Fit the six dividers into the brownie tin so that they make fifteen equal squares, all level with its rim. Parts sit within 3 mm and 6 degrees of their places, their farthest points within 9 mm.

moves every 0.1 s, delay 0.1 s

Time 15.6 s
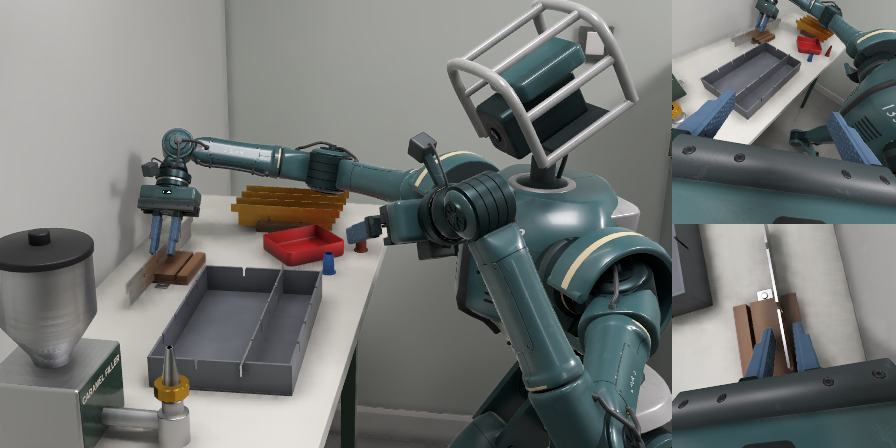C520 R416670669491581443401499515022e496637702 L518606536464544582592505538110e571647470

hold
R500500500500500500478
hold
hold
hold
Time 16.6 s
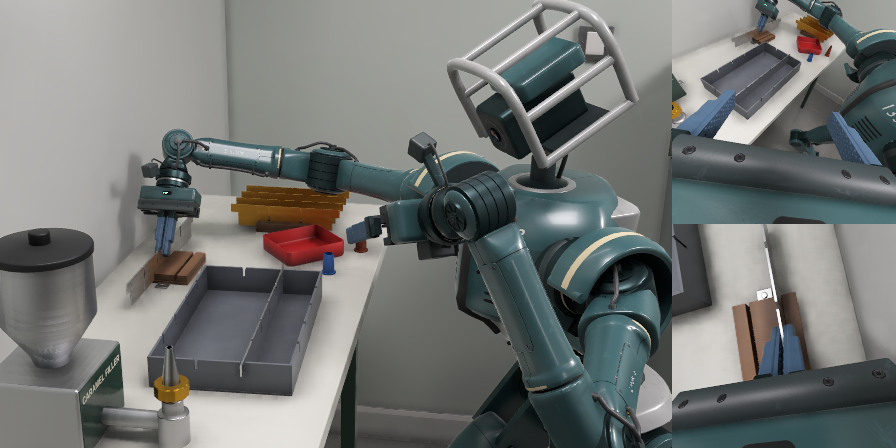C520 R416670669491581443401500515002e496637702 L518606536464544582592505538110e571647470

R500476499
R502467496
R508463486
R514464474500499500500
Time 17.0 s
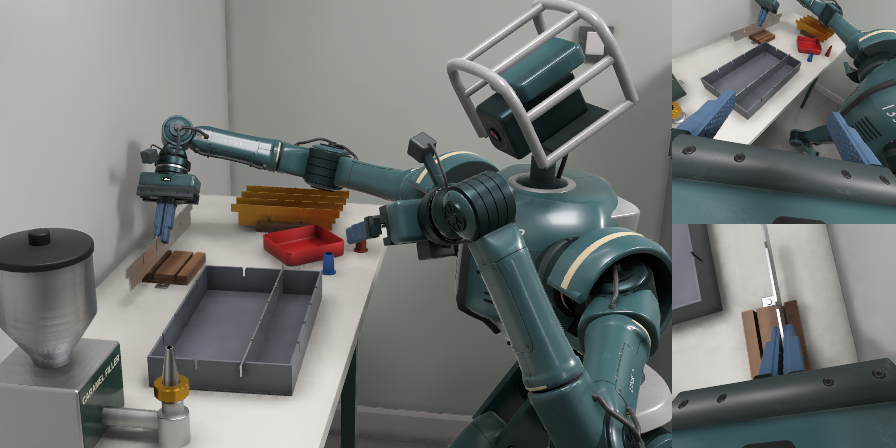C520 R417659668490581443401499516002e495633701 L518606536464544582592505538110e571647470

R520473464
R523484457500499500500
R525492454500499500500e508498506
R525497453500498499500
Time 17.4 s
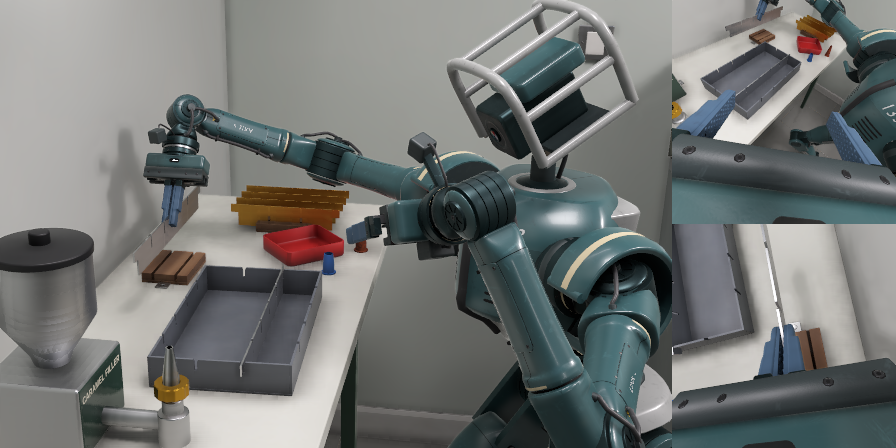C520 R426649652491582443401499514002e498632704 L518606536464544582592505538110e571647470

R525499453
R525500452
R525500453500499500500
R525500453500498500500
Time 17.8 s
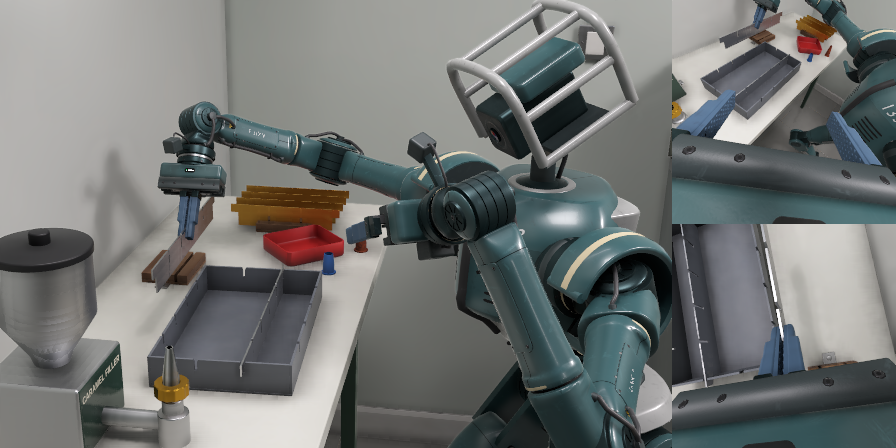C520 R436649633492582443401500513002e498633704 L518606536464544582592505538110e571647470

R525501454500498500500
R524502454
R523504456501499500500e489498486
R521507460e488499487
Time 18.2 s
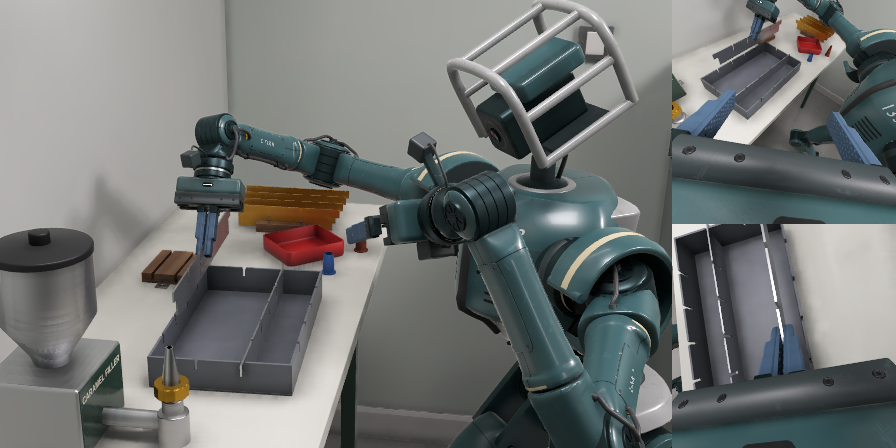C520 R447650613493582443401500511002e493633699 L518606536464544582592505538110e571647470

R517510468500499500500e491500489
R512512478
R507511488
R503508494
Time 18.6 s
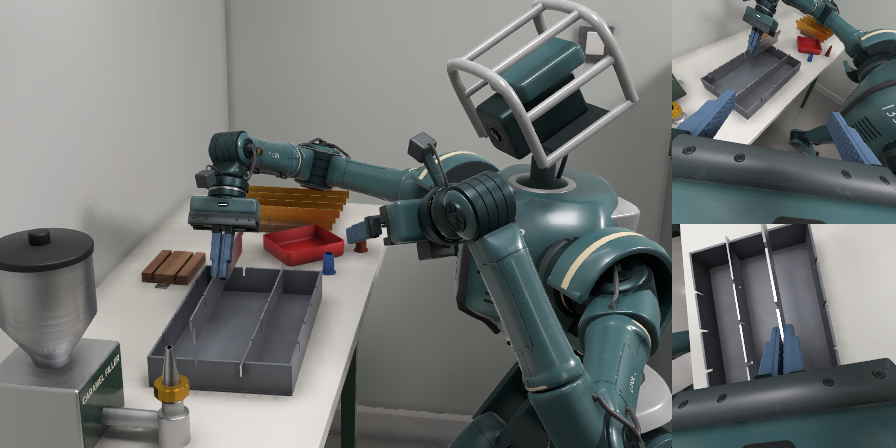C520 R454654601494582444401500510002e490633695 L518606536464544582592505538110e571647470

R501504498
hold
R500500501
hold
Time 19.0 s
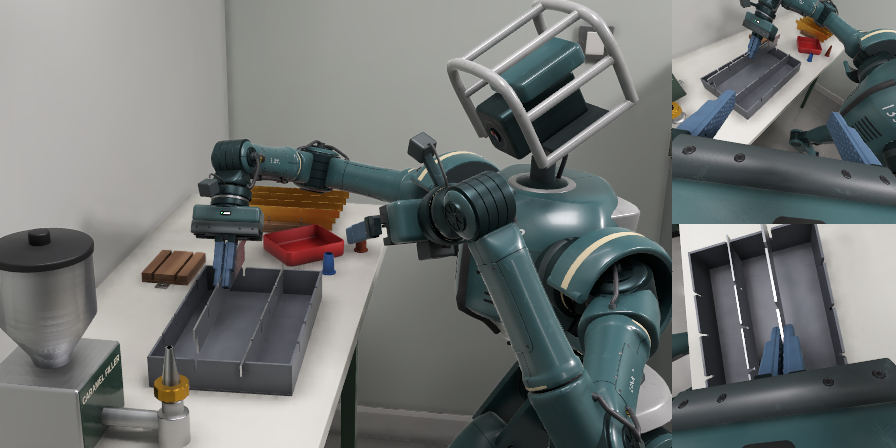C520 R454656600494582444400500510002e490634695 L518606536464544582592505538110e571647470

hold
R499502500
R498504501
R499506501
R500506500
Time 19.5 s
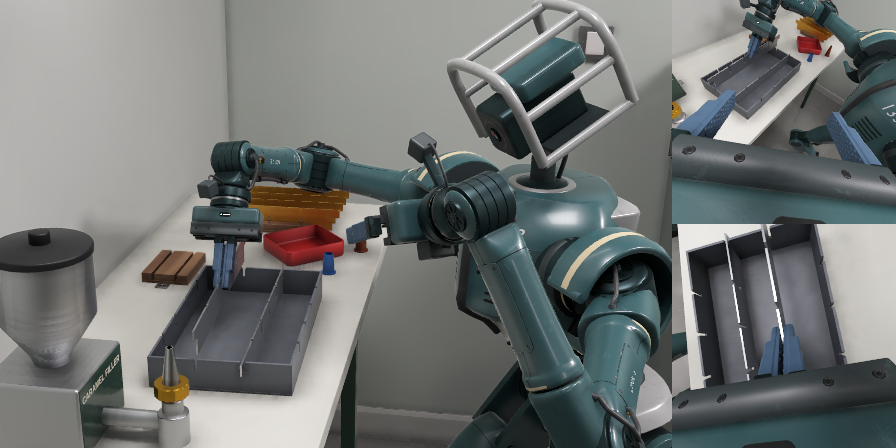C520 R454657601494582444400500510002e490634696 L518606536464544582592505538110e571647470

R500505500
R500505500
R500506500
R500506500
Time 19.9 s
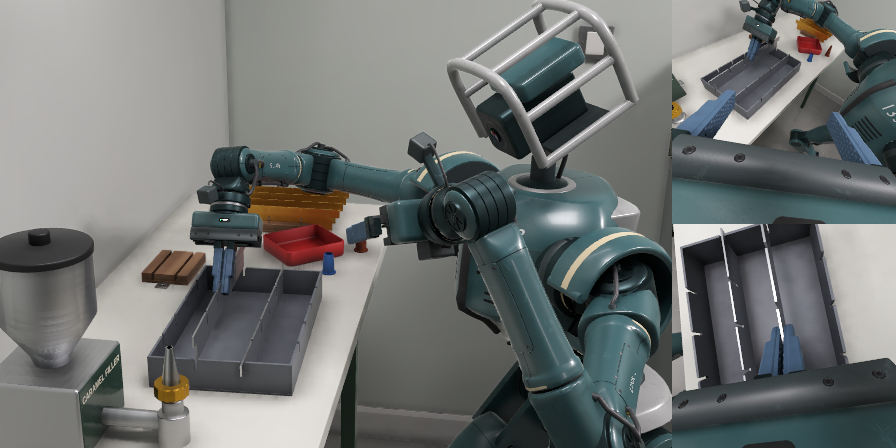C520 R454660600494582444400500510002e491635696 L518606536464544582592505538110e571647470

R500505500
R500505500
R500505499
R500505498
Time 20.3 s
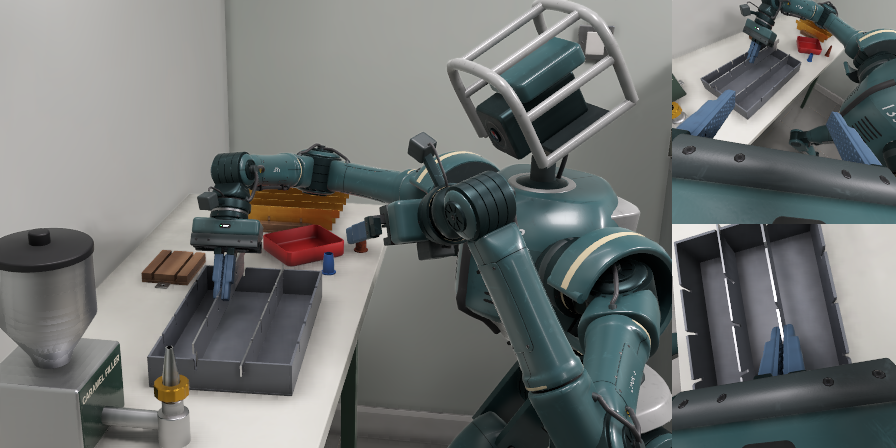C520 R454662600494582444401500510002e491636696 L518606536464544582592505538110e571647470

R500505498
R500505499
R500505500
R500505500499500500500
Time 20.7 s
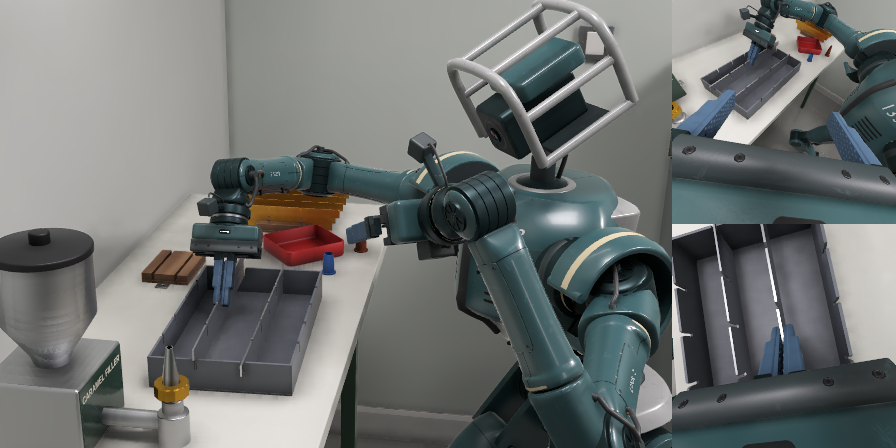C520 R454664600494582444400500510002e491636696 L518606536464544582592505538110e571647470

R500505501
R500505501499500500500
R500505501499500500500
R500506501
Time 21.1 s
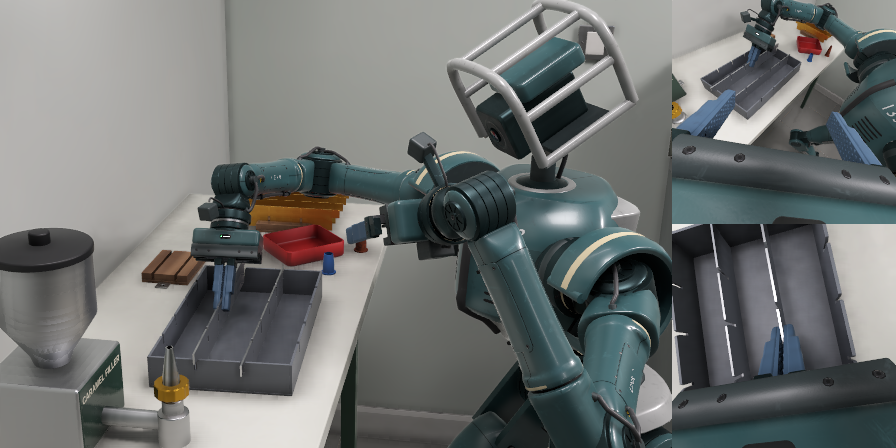C520 R454666600494582442400500510002e492637697 L518606535464544582592505538110e571647470

R500506501
R500506500
R500505500
R500505500
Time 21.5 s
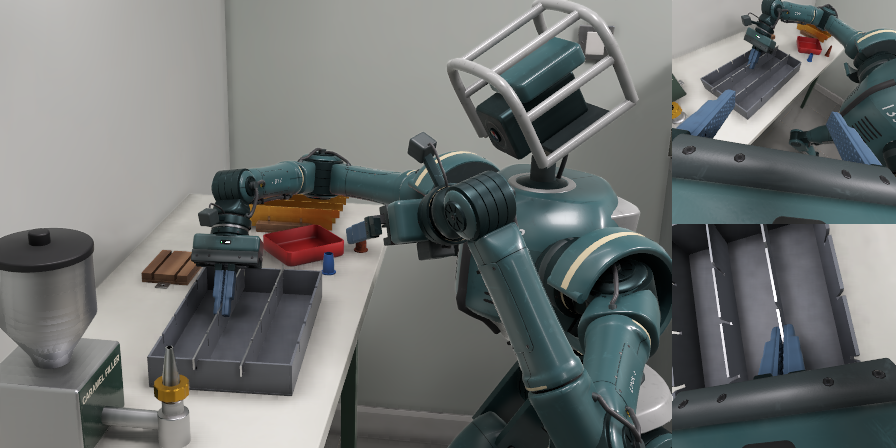C520 R454669600494581442401500510002e492638698 L518606536464544582592505538110e571647470

R500505500
hold
hold
hold
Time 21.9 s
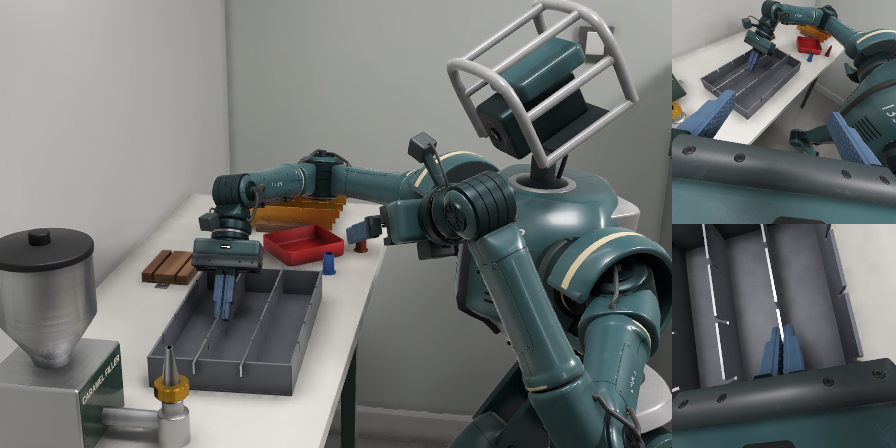C520 R454670600494581442401500510002e492638698 L518606536464544582592505538110e571647470

R500501500500500500520
hold
hold
hold
hold
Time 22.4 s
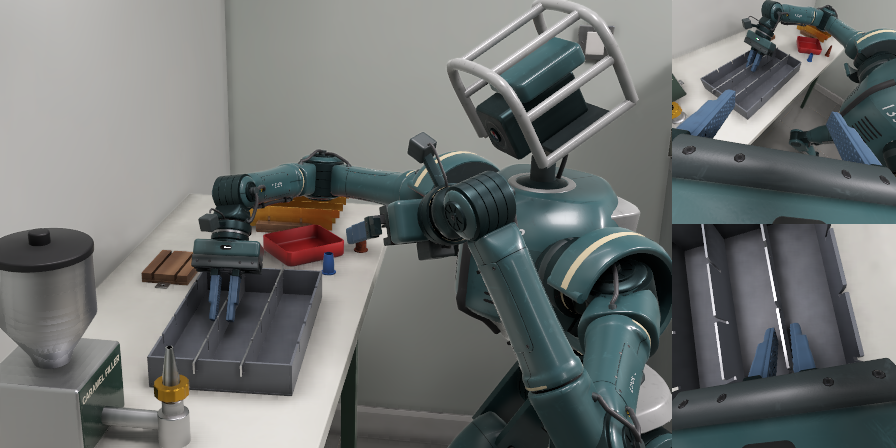C520 R454671600494581442401500510022e492639698 L518606536464544582592505538110e571647470

hold
R500498500
R500495500
R500489500
R500481500
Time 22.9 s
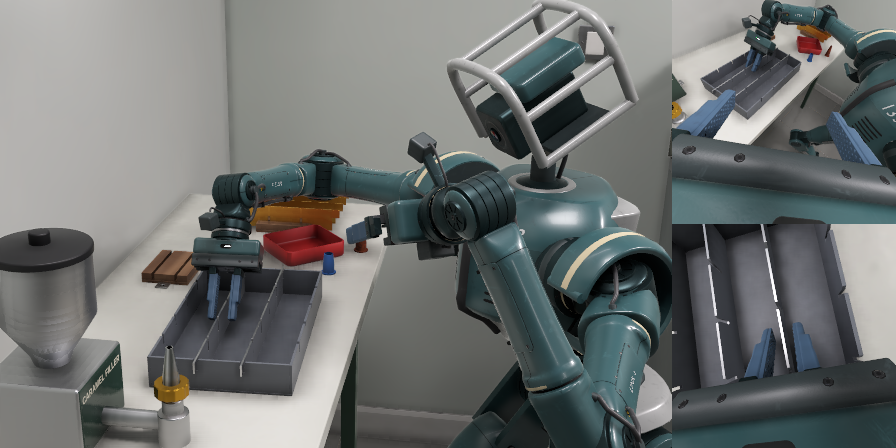C520 R454669600494581442401500510022e492638698 L518606536464544582592505538110e571647470

R500473500
R500468500
R500468500
R500472500
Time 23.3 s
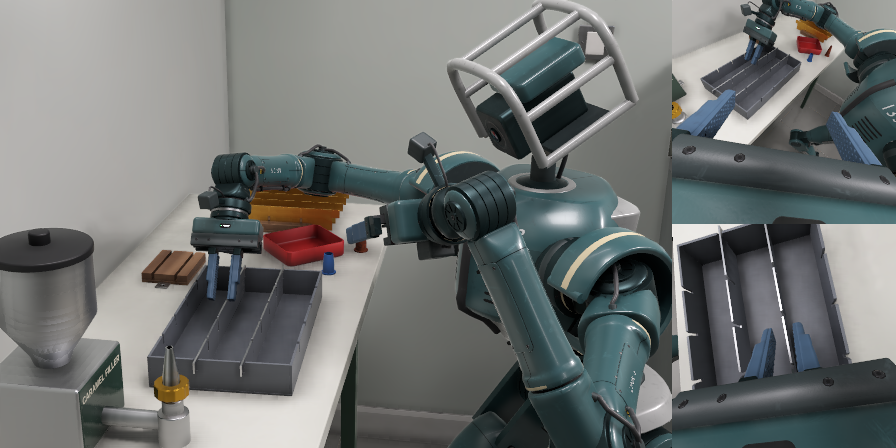C520 R454658600494581442401500510022e491635696 L518606536464544582592505538110e571647470

R500479500
R500486500
R500492500
hold
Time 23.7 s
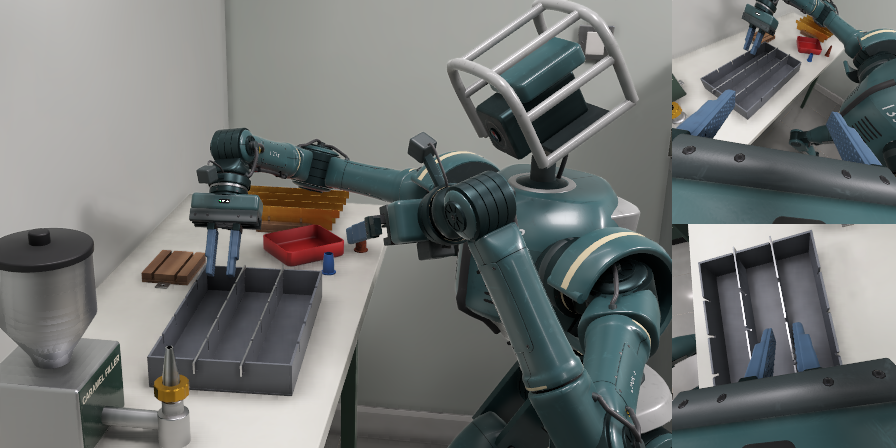C520 R454650600494581442401500510022e489633695 L518606536464544582592505538110e571647470

hold
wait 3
R500501499
hold
hold
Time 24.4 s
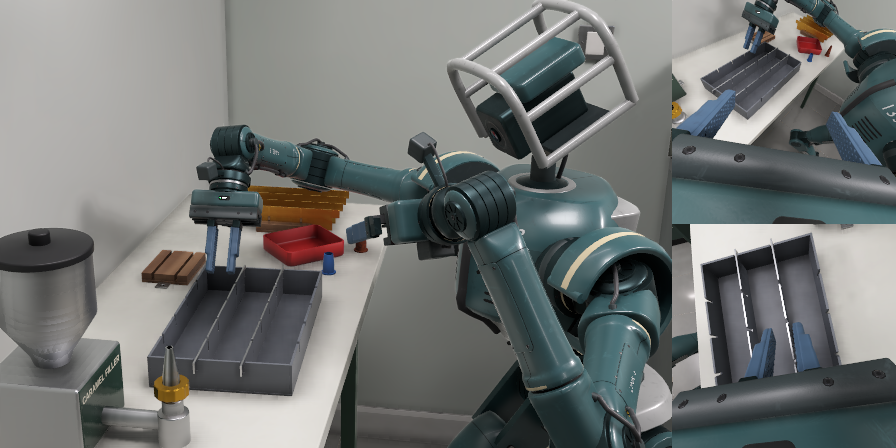C520 R454649600494581442401500510022e489633694 L518606536464544582592505538110e571647470

hold
B498501498
B494506491
B487514480
B480523469
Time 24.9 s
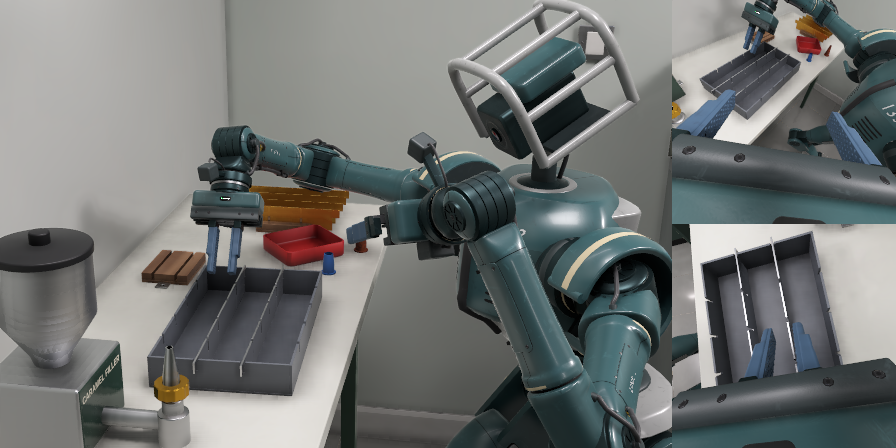C520 R455650602493581442401500512022e495633696 L519606536465544583593505537110e570647469

B475529461
B472533457
B471534455
B473531458
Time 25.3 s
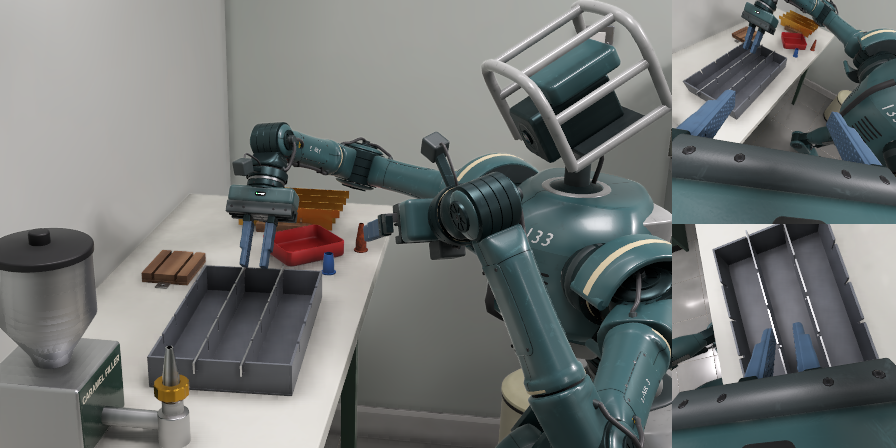C520 R471649609486581443403500523022e523633698 L527606536475544586597505526110e570647464

B477526464
B484519473
B491511484
hold
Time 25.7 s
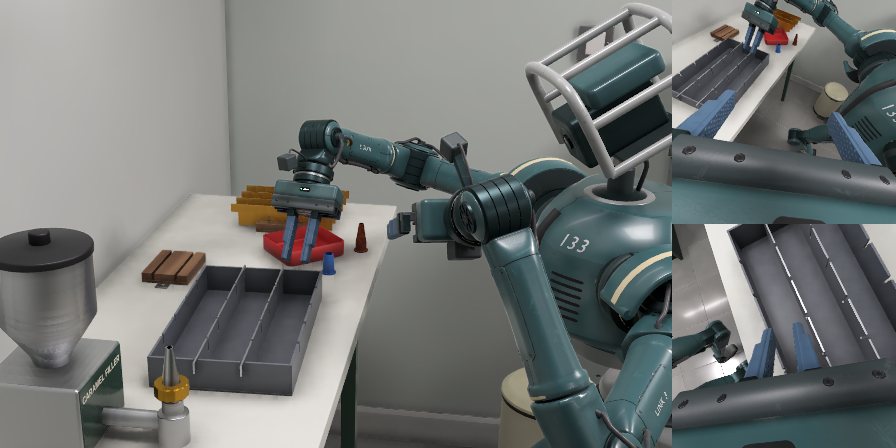C520 R485649614481581445405499532022e541633698 L533606536483544588599505516110e569647461

hold
hold
hold
hold
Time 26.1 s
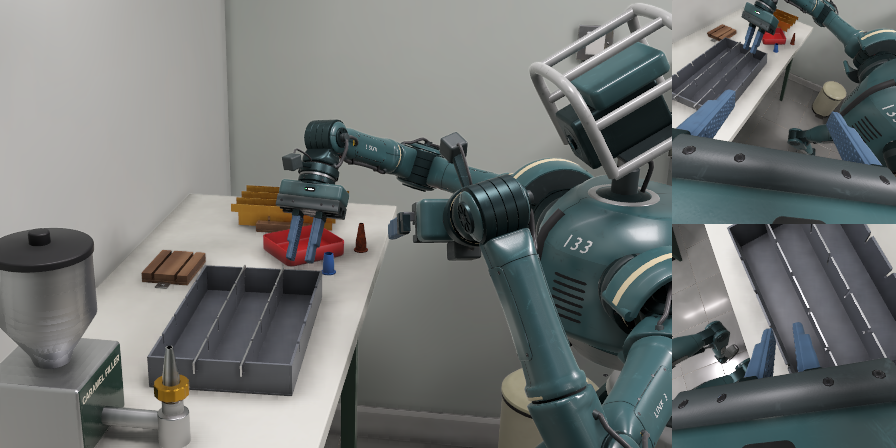C520 R485649614481581445405500533022e541633698 L533606536484544588599505516110e569647461

R499500506500502500500
R498500513500505500500
R497501525500509500500
R495501536500513500500
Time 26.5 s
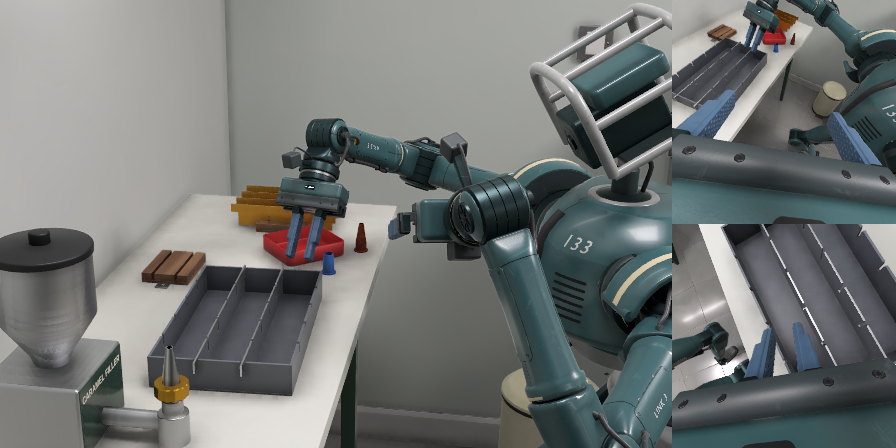C520 R484650619477581446408500539022e545633700 L533606536484544588599505516110e569647461

R493502547500516499500
R493502552501518499500
R493502555501520499500
R493501556501520500500
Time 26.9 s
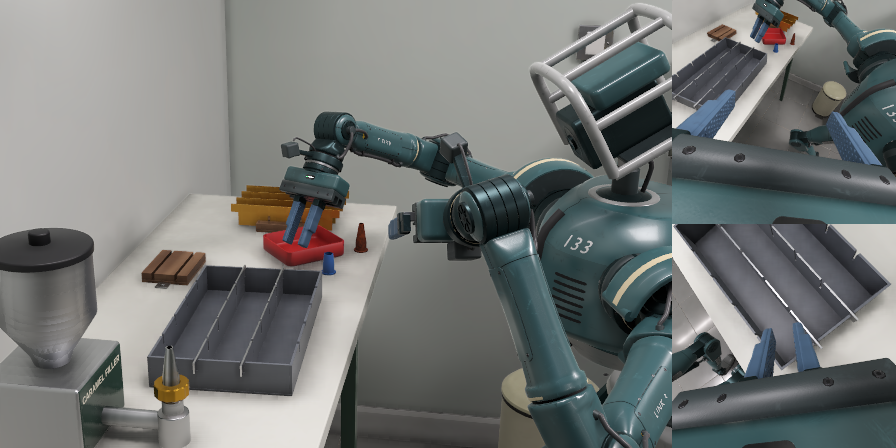C520 R481650640465582454421500561022e557633708 L533606536484544588599505516110e569647461

R493501556500520500500
R493502556500520499500
R493502556500519499500
R493502556501519499500
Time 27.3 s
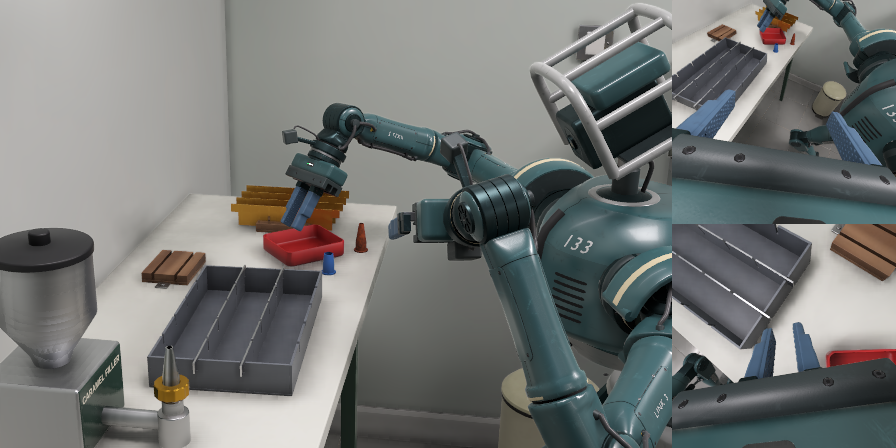C520 R478651664454582466442501581022e568632712 L533606536484544588599505516110e569647461

R493501556501520500500
R493502555501520500500
R494502556501520499500
R494502556500520499500
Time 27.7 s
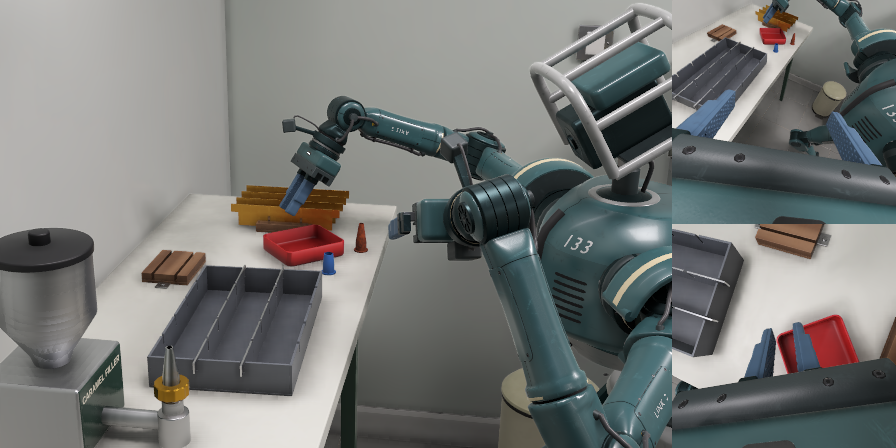C520 R475652688447583481467501594022e573632713 L533606536484544588599505516110e569647461

R494501556500520500500
R495502555501519500500
R495502554501519499500
R495501551501518499500
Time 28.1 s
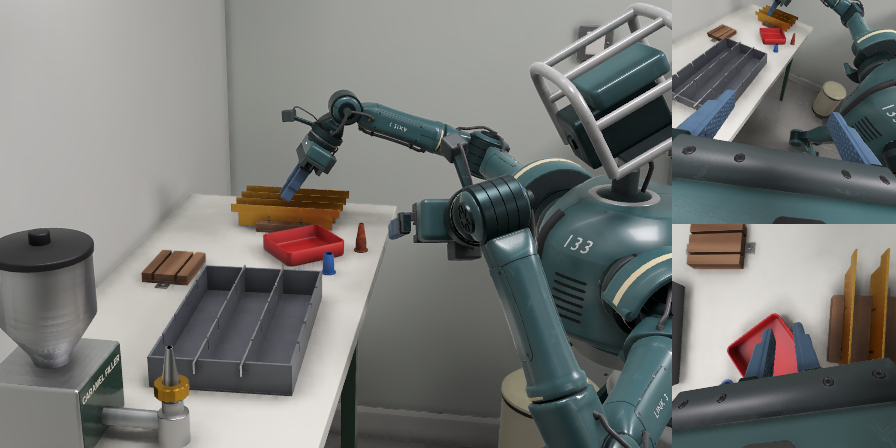C520 R472652711444583496495501600022e574631714 L533606536484544588599505516110e569647461

R496501544501516500500
R497501534500512500500
R498501523500508500500
R498501514501505500500
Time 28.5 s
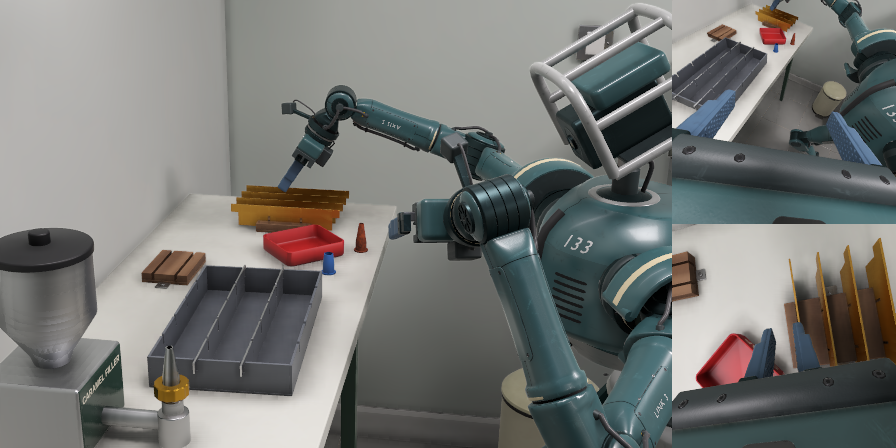C520 R471653726445583507513501599022e572632713 L533606536484544588599505516110e569647461

R499500506
R500500502
R500500500500500500500
R500500500
R500500500
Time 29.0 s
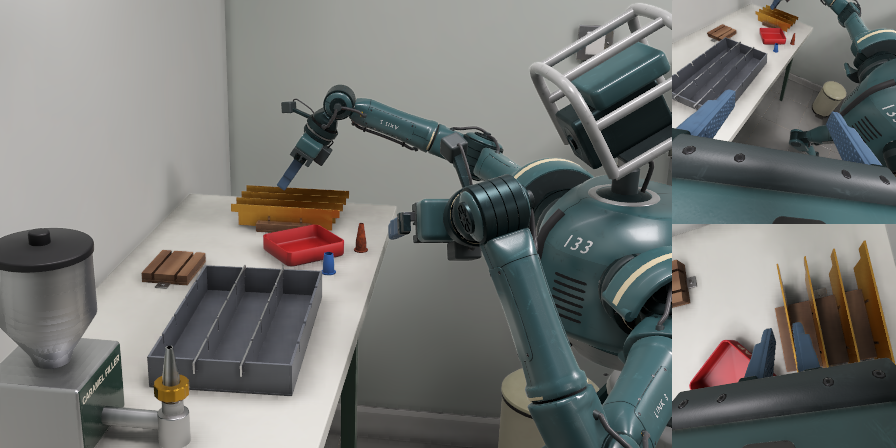C520 R471653728445583508515500599022e571632713 L533606536484544588599505516110e569647461

R500504501
R499511502
R498521503
R498528504
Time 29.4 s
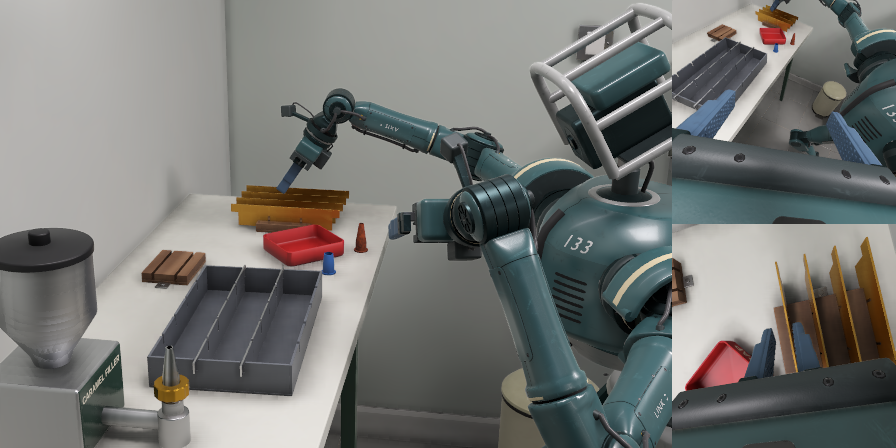C520 R470657729445583508515500599022e572632713 L533606536484544588599505516110e569647461

R500530503
R500526501
R500519500
R500512500
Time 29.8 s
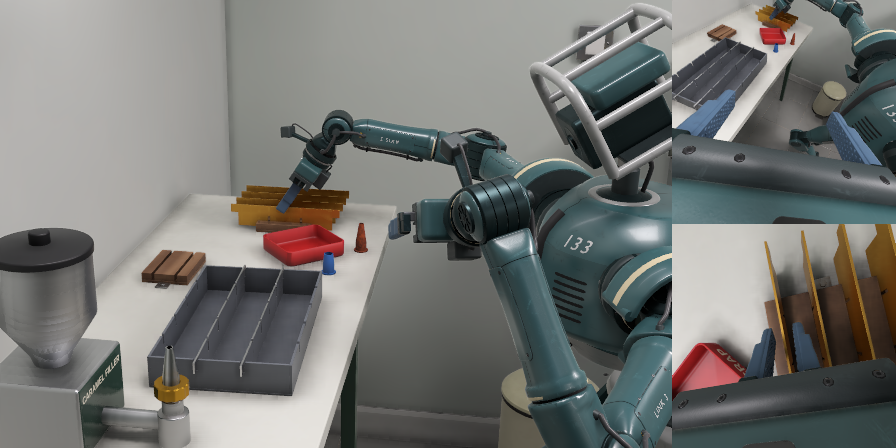C520 R470668729445583508515500599022e574632714 L533606536484544588599505516110e569647461

R500505500
hold
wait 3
R499499499
hold
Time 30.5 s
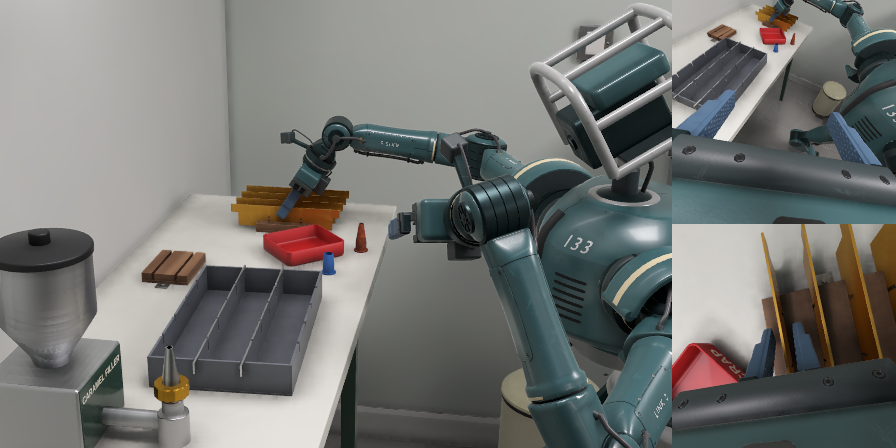C520 R470670729445583508515500599022e574632714 L533606536484544588599505516110e569647461

hold
hold
R500500500501500500478
hold
hold
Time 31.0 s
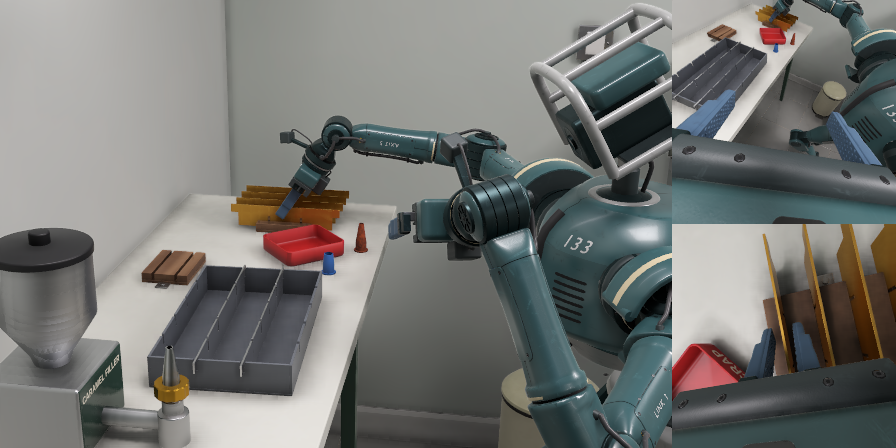C520 R470670729445583509515499599014e574632714 L533606536484544588599505516110e569647461

hold
hold
hold
R500497500
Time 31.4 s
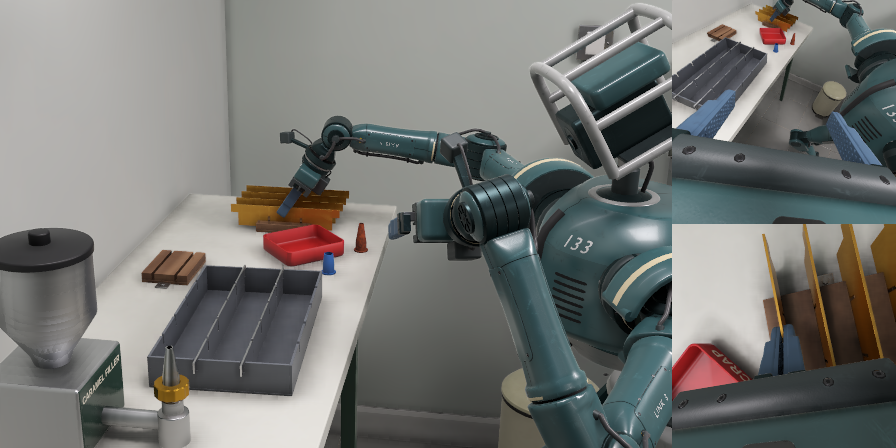C520 R470670729445583509515499599002e574632714 L533606536484544588599505516110e569647461

R500492500
R500482499
R500470498
R499463489
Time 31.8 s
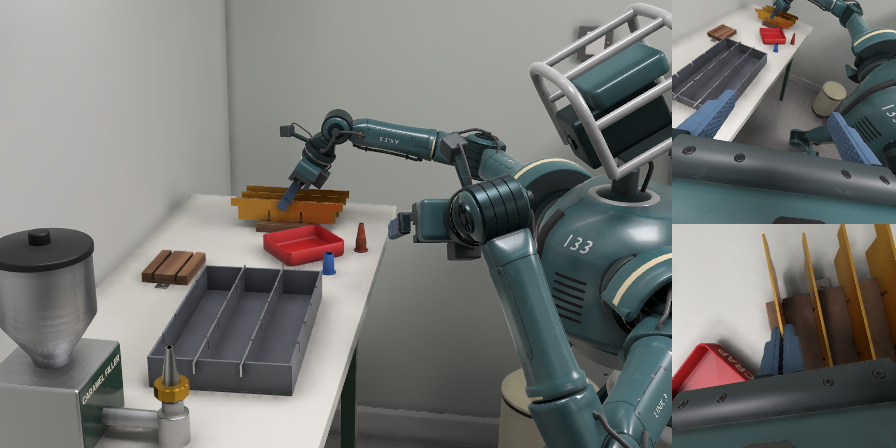C520 R470662729445583509515499599002e573632713 L533606536484544588599505516110e569647461

R497462475499500500500
R496469461
R496479452
R496490448500500499500
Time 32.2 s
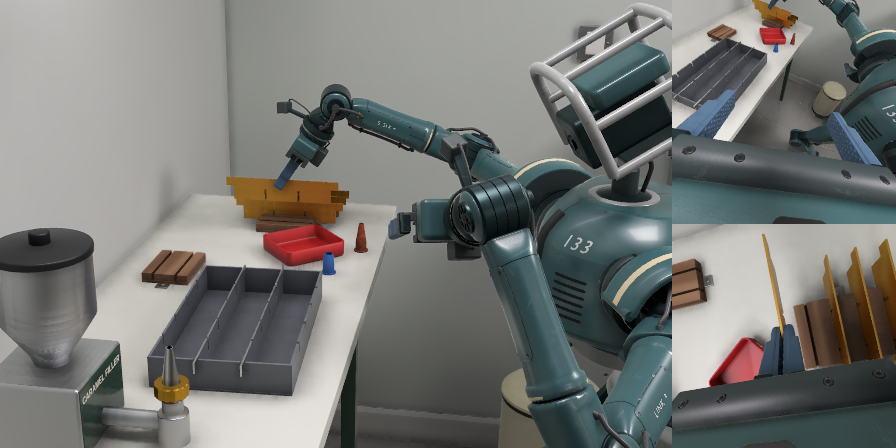C520 R468649714445583509515500599002e568632712 L533606536484544588599505516110e569647461

R495496445500499499500
R495499445
R495500445
R495500445
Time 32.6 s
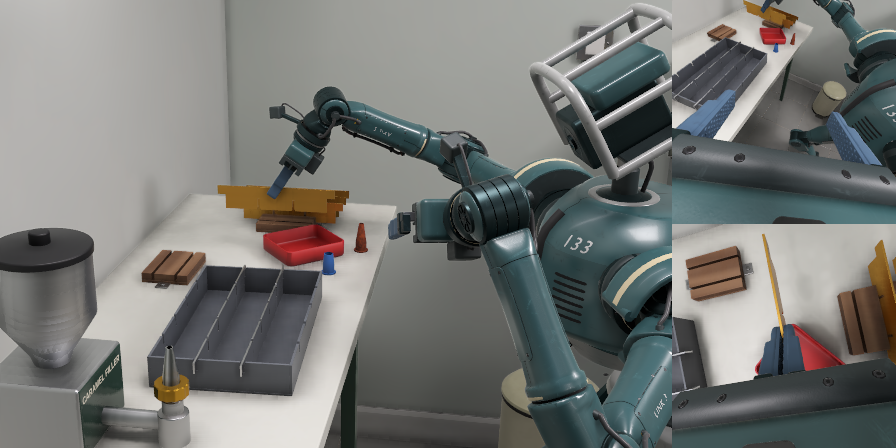C520 R467648691446584508515500599002e561634710 L533606536484544588599505516110e569647461

R495500444500499499500e474501489
R495500445
R495500445499499499500
R495501444
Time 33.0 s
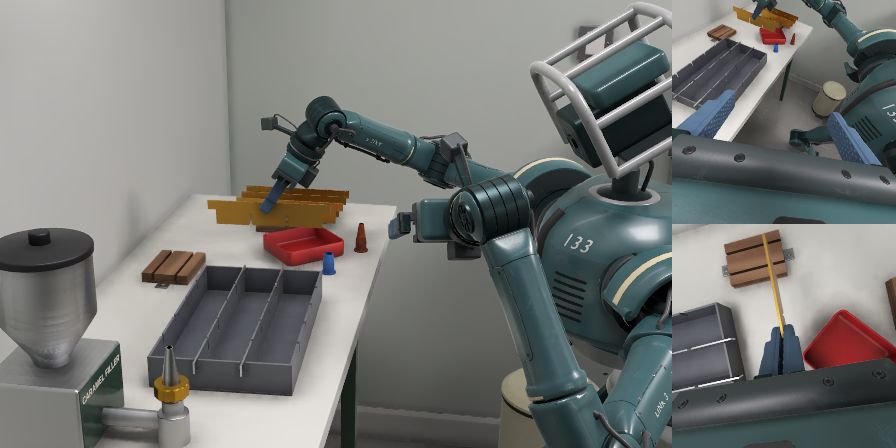C520 R465648668447584507514500599002e550635704 L533606536484544588599505516110e569647461

R495500445
R496500445500499500500
R496500445
R495500445500499499500e469496470
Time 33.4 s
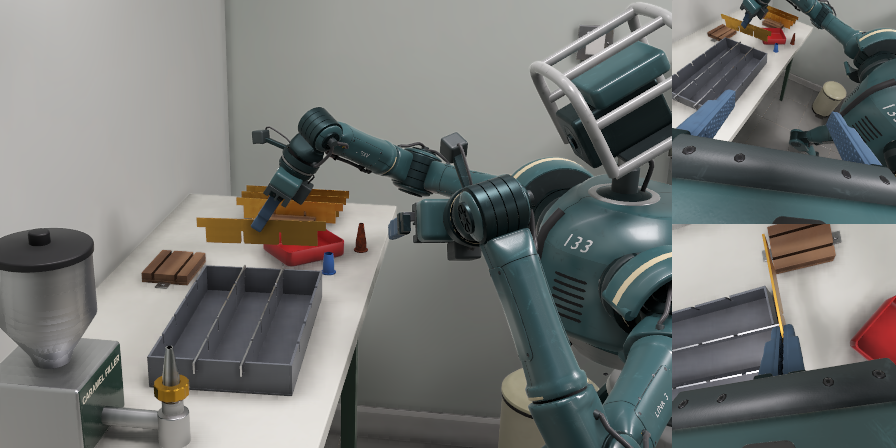C520 R463648645447584507513500599002e536635693 L533606536484544588599505516110e569647461

R495500445
R495499445
R495500445499499500500
R495500445
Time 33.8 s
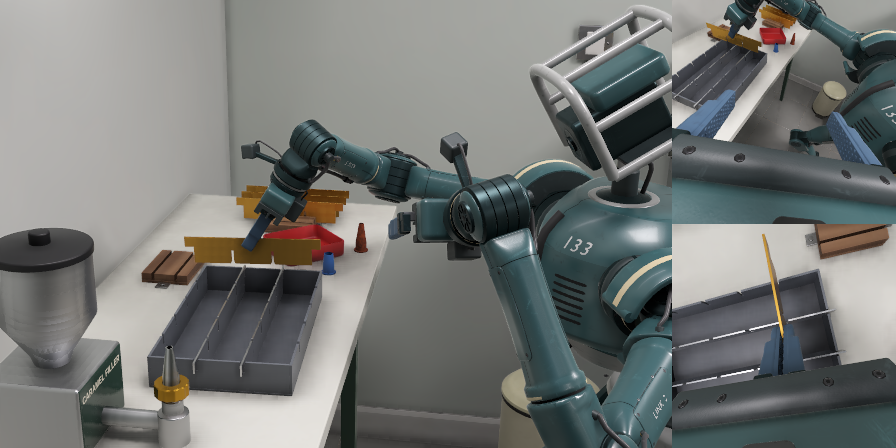C520 R461648621448585506512500599002e524634677 L533606536484544588599505516110e569647461

R496500446500499499500
R496500445
R495501445
R495502446499499500500
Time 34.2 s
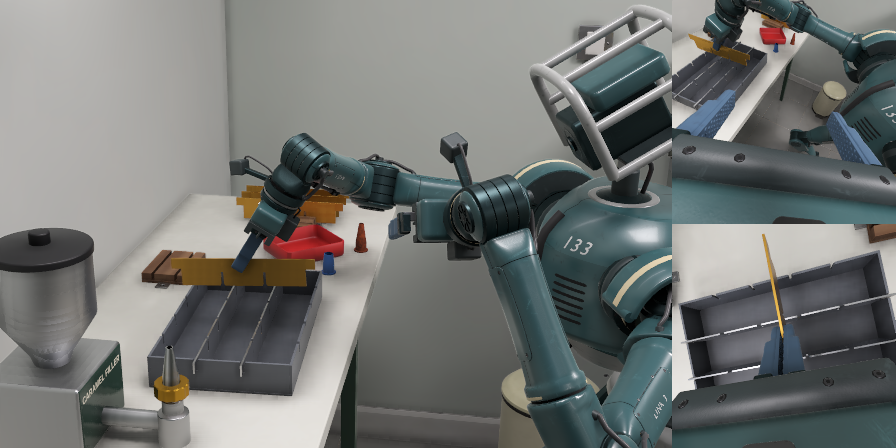C520 R460649598449586506511500599002e516631659 L533606536484544588599505516110e569647461

R496503448
R497504455
R497506463
R498507474
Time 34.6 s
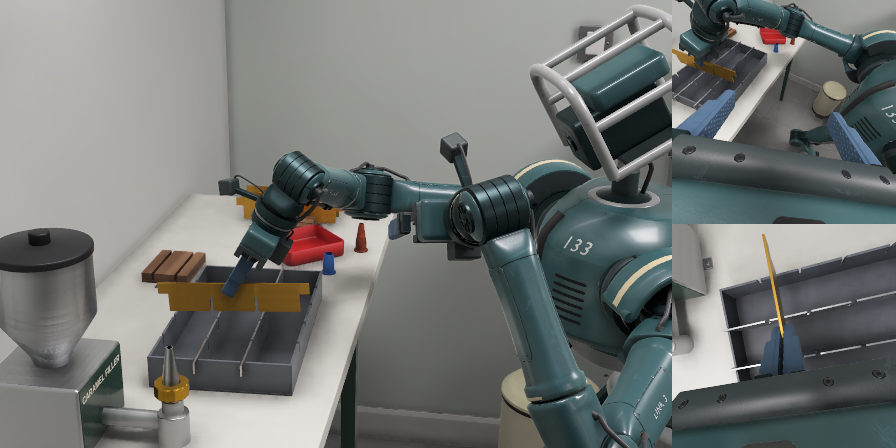C520 R458651579449586505511501599002e513630642 L533606536484544588599505516110e569647461

R499507486
R500506494
hold
hold
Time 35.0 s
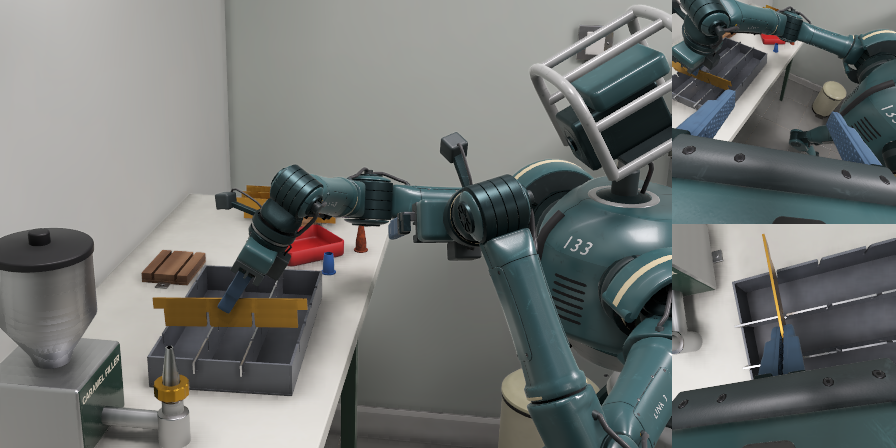C520 R458653575449586505510501599002e513631638 L533606536484544588599505516110e569647461

hold
hold
hold
R500500501
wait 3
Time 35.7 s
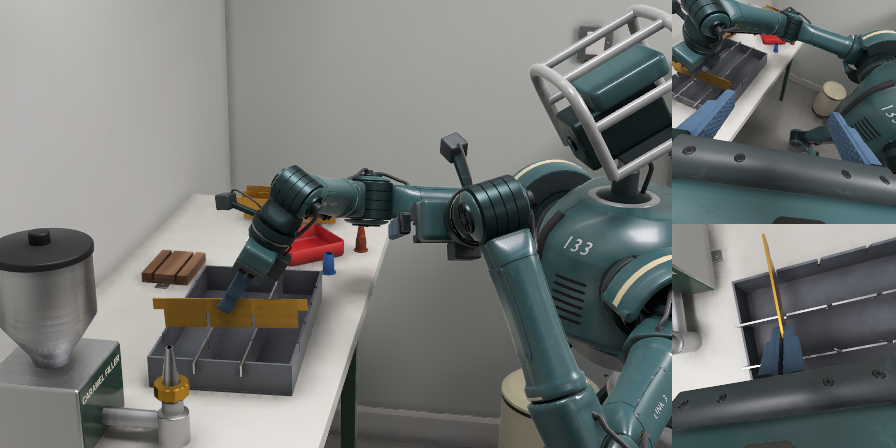C520 R458653575449586505510501599002e513631639 L533606536484544588599505516110e569647461

R500501500
R500503500
R499505500501500500500
R499506500
R499506499
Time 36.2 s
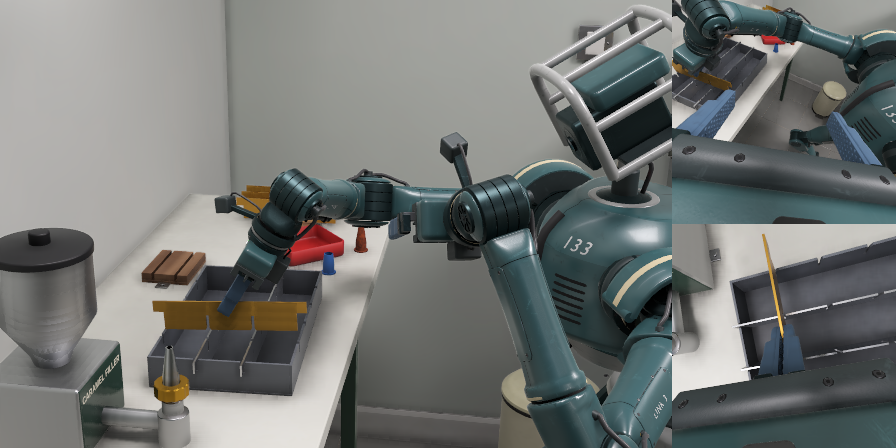C520 R458655575449586505510500599002e513632639 L533606536484544588599505516110e569647461

R499506499
R500506500
R500506500
R500505500
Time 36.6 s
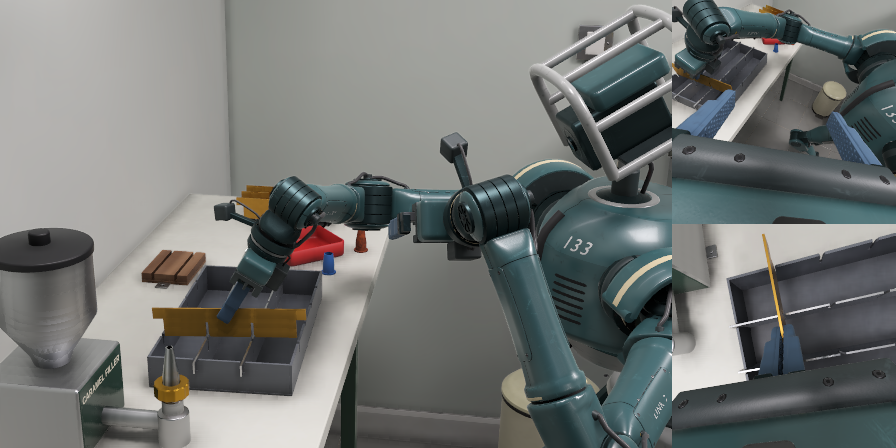C520 R457658575449586505510500599002e513633639 L533606536484544588599505516110e569647461

R500505500
R500505500
R500506500
R500506500
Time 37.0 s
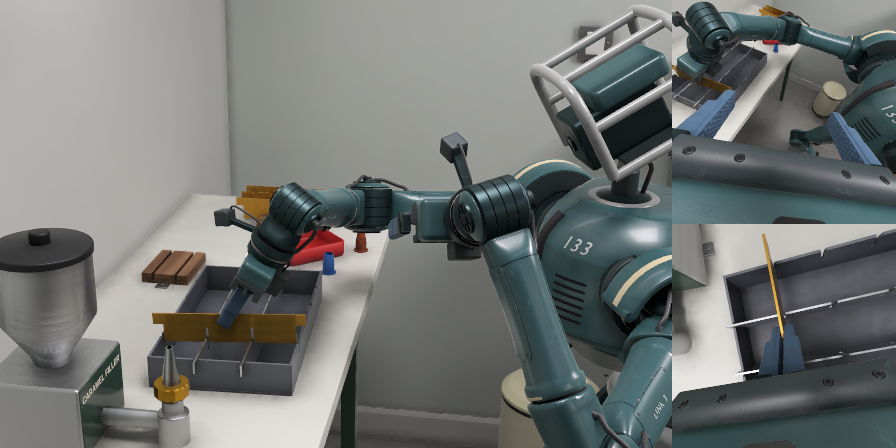C520 R457660575449586505510500599002e513634639 L533606536484544588599505516110e569647461

R500506500
R499505500
R498504500
R498504501
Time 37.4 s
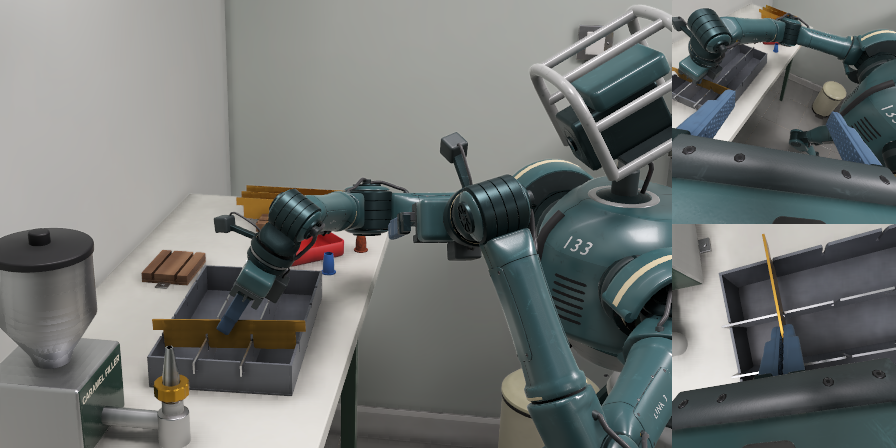C520 R457662575449586505510500599002e513635639 L533606536484544588599505516110e569647461

R499505501500500501500
R500506500
R500506500500500502500
R500506500501500503500
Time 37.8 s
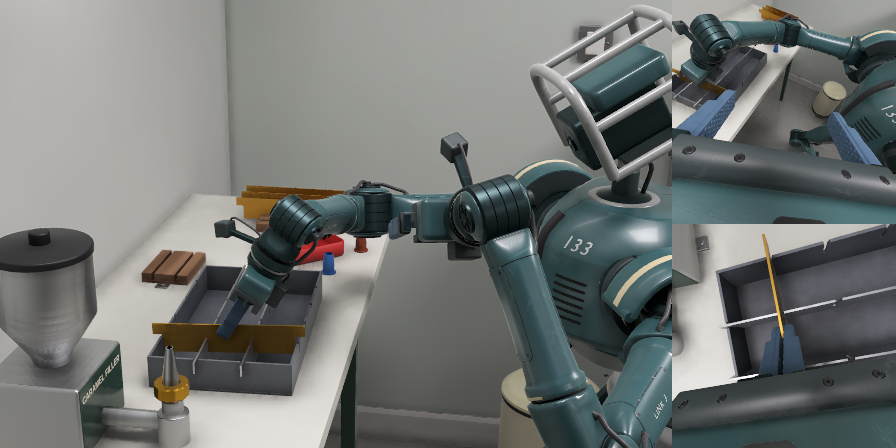C520 R457664575447585505510500599002e513637640 L533606536484544588599505516110e569647461

R501505501501500503500
R501505500500500502500
R500506500
R500506500
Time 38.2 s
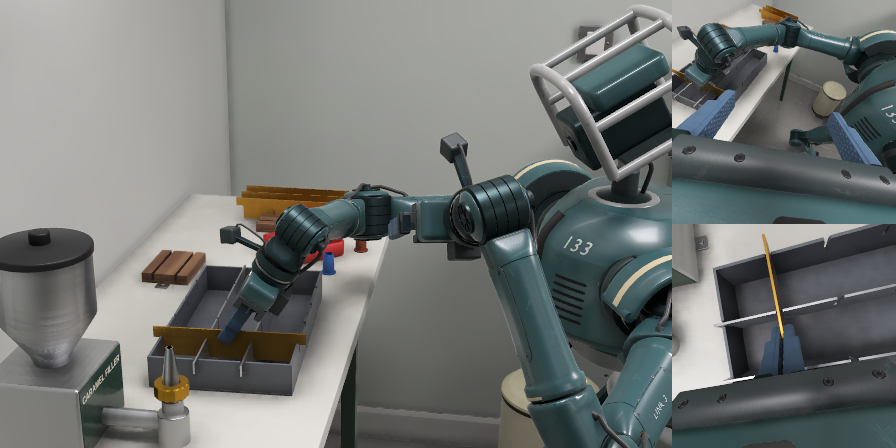C520 R457667575445583505510500600002e513638641 L533606536484544588599505516110e569647461

R500505500
R500506500
R500506500
R500505500
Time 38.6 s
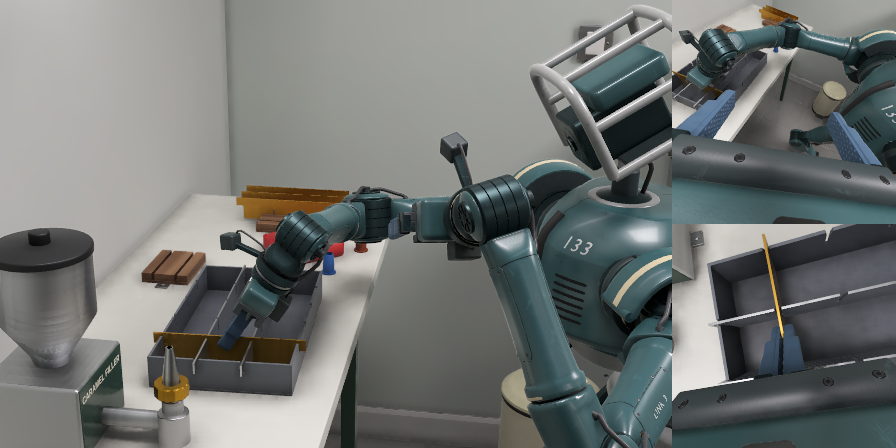C520 R457669575445583505510500600002e513640641 L533606536484544588599505516110e569647461

hold
hold
R500501500500500500520
hold
hold
